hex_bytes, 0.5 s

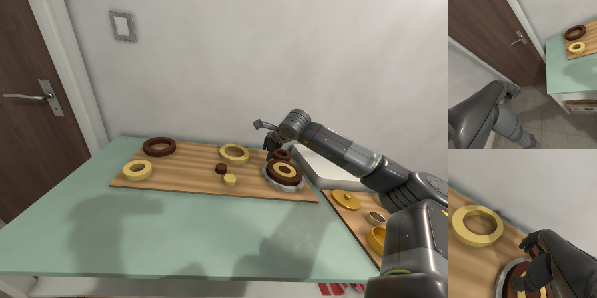R 225 332 547, 1 99 11, 12 -11 99, 59, tips 15 10 125, 23 83 126, 6 83 126, -10 41 64, -21 40 59. L -440 68 -48, 0 100 0, 52 0 -85, 96, tips 15 12 123, 21 -106 124, 4 -106 125, -13 -107 122, -28 -104 102. Base. Head -32 21. Camera 445, 6 52 85, 99 -12 0

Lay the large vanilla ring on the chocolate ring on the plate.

D0B8E792A6038715F163A80080080080080080080080080080080080D7FB7F28077FD7FB803800800800000800800800800800800800800800800800800800800800800800800800800
